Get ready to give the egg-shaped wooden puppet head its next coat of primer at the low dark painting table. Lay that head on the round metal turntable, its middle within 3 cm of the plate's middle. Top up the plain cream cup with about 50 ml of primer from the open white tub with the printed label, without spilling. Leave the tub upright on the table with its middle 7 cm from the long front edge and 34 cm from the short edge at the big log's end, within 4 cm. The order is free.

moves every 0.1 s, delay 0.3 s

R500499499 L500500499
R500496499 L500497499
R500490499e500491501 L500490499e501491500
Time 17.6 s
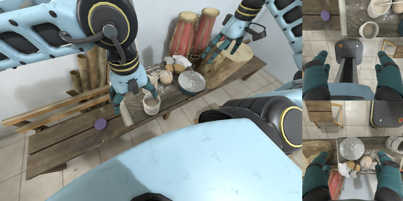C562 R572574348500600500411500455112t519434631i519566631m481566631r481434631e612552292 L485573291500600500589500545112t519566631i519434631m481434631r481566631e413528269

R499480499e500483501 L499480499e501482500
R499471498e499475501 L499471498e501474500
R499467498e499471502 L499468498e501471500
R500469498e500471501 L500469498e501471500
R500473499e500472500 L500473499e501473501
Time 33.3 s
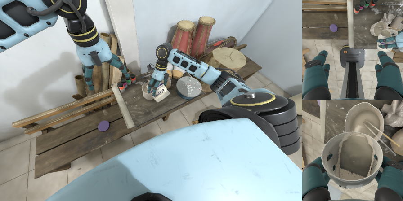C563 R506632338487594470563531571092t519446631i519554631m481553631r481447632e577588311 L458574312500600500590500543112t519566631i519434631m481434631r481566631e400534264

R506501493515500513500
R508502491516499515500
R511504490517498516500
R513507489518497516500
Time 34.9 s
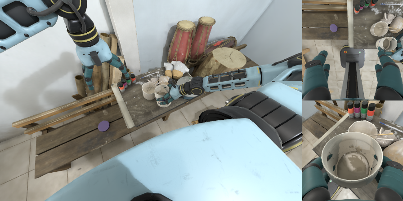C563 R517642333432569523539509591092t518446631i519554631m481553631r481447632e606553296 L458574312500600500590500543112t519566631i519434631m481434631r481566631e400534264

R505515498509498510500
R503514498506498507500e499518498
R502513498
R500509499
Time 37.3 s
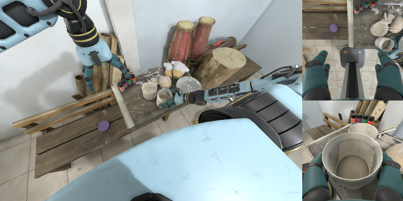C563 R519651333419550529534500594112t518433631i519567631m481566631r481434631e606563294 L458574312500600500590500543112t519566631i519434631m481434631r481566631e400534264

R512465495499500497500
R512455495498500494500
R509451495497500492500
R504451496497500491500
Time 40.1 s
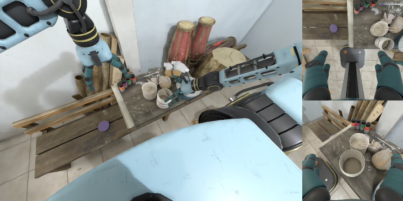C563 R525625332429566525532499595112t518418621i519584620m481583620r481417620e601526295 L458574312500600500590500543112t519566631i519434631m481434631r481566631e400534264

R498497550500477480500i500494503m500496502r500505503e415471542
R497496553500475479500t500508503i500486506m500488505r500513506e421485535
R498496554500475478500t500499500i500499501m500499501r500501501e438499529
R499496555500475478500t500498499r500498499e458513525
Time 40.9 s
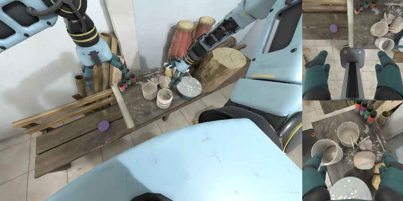C563 R527624361454589497486496599112t518424625i519575626m481575626r481426626e564515317 L458574312500600500590500543112t519566631i519434631m481434631r481566631e400534264

R502498520502492492500e493515509
R501498510501496495500e496509505
Re498504503
R500499500
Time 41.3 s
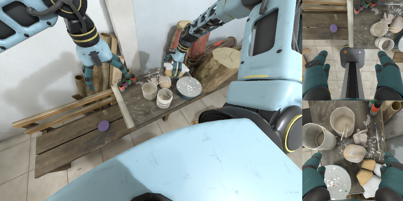C563 R528623374471595491469500595112t518424625i519576625m481576625r481424625e560522322 L458574312500600500590500543112t519566631i519434631m481434631r481566631e400534264

hold
hold
hold
R500501499e499504500 L499502499e500503500
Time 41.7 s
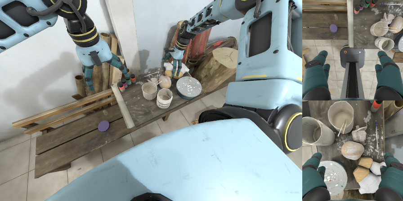C563 R529623375474596491467500594112t518424625i519576625m481576625r481424625e560522322 L458574312500600500590500543112t519566631i519434631m481434631r481566631e400534264

R500507499e499510500 L499507499e500509500
R500516499e499518501 L499516499e500518500
R500525499e498526502 L500525499e500525501
R500532499e498531503 L500532499e499530501
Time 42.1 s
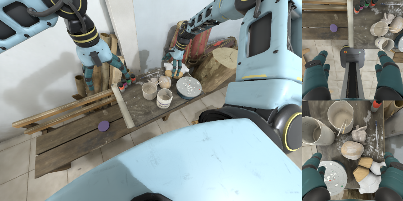C563 R529624375474596491467500594112t518424625i519576625m481576625r481424625e560523322 L458575312500600500590500543112t519566631i519434631m481434631r481566631e400535264

R500531499e498531502 L500532499e499530500
R499529498e499530501 L500529498e500529500
R499527498e499530500 L499528498e500529500
R500528498e499531500 L499528498e500530500
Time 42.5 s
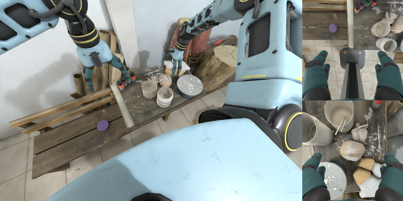C561 R529622376475596490465500594112t518424625i519576625m481576625r481424625e560522323 L458573311500600500590500544112t519566631i519434631m481434631r481566631e401533262

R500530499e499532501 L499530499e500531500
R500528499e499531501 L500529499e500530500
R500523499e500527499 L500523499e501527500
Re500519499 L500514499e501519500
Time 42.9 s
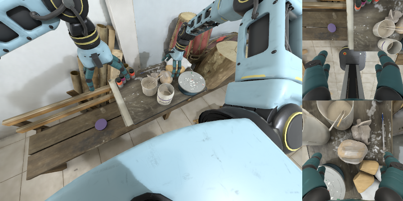C562 R535625376475596490465500594112t518424625i519576625m481576625r481424625e567525324 L465576311500600500590500544112t519566631i519434631m481434631r481566631e408536263

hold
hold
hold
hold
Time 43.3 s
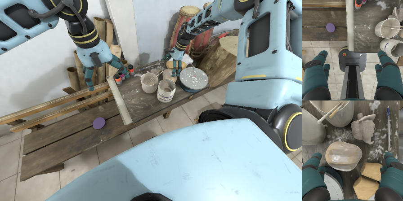C561 R537623375474596491466500594112t518424625i519576625m481576625r481424625e568523322 L466574311500600500590500543112t519566631i519434631m481434631r481566631e408534263

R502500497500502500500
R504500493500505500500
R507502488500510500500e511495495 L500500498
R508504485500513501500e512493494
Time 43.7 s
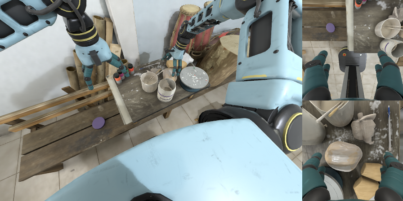C562 R531620379475596490464500593112t518424625i519576625m481576625r481424625e563519327 L461571314500600500589500545112t519566631i519434631m481434631r481566631e405531264

R507510484500513501500e508495495
R505516485500512500500e500498499
R500523487500509500500e495506504
R496528491500506500500
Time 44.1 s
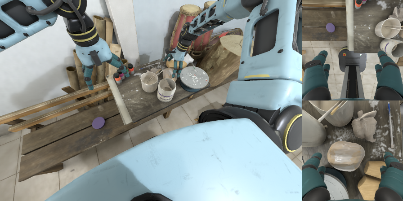C562 R533621376473596493474500597112t518424625i519576625m481576625r481424625e566517325 L461571314500600500589500545112t519566631i519434631m481434631r481566631e405531264

R494528494
R493525496
R495520497
R496518499t500505504i500494504m500491506r500505504
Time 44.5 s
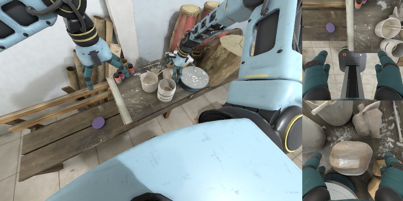C562 R533629373472596495484500599112t518424625i519576625m481576625r481424625e565519326 L461571314500600500589500545112t519566631i519434631m481434631r481566631e404531264

Rt500511506i500488506m500489507r500511506
R500510500t500512505i500488505m500489506r500512505
Rt500513503i500488503m500490506r500513503
Rt500512501i500489501m500489506r500498499
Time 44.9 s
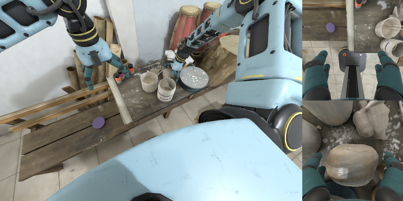C562 R531633373473596499484496599112t518426627i519573627m481585620r481426627e563521329 L461571314500600500589500545112t519566631i519434631m481434631r481566631e405531266

Rt500512500i500498501m500488508r500496499
Rt500499500
Rr500497499
hold
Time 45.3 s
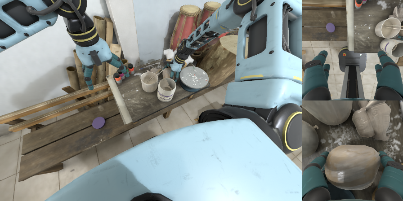C562 R531634373473596500484495599107t518441631i519565629m481586619r481433629e564522328 L461571314500600500589500545112t519566631i519434631m481434631r481566631e405531265

Rm500489507
hold
Rt500507502i500488504m500495504r500508504
Rt500514503i500478506m500487508r500518506
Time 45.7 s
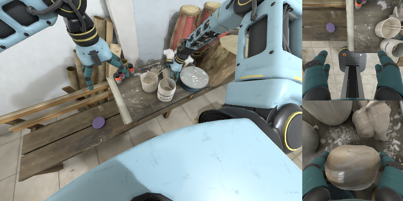C562 R531634373473596501484495599111t518439631i519567630m481586619r481429628e564521328 L461571314500600500589500545112t519566631i519434631m481434631r481566631e405531265

Rt500519503i500469506m500478512r500526507
Rt500517502i500470505m500478512r500523505
R501504499r500519504
R502503499m500481510
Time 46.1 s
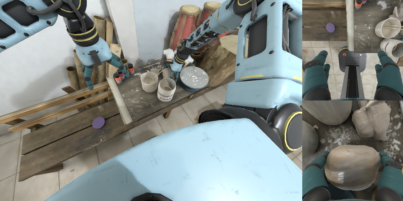C562 R531634373472596500484496599107t518443632i519566630m481587619r481435631e564522328 L461571314500600500589500545112t519566631i519434631m481434631r481566631e405531265

R502499499i500467506m500482509r500515503
R502495498
R501490498m500485507
R501485498m500492503
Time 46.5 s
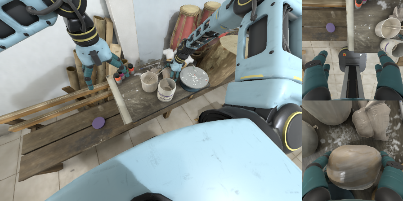C562 R531634373472596500484495599104t519447632i519568630m481582622r481440632e564521328 L461571314500600500589500545112t519566631i519434631m481434631r481566631e405531265

R500483498
R500485499t500507501i500468505m500496502r500514503
R500490499i500470504m500495502
Ri500473503r500515503
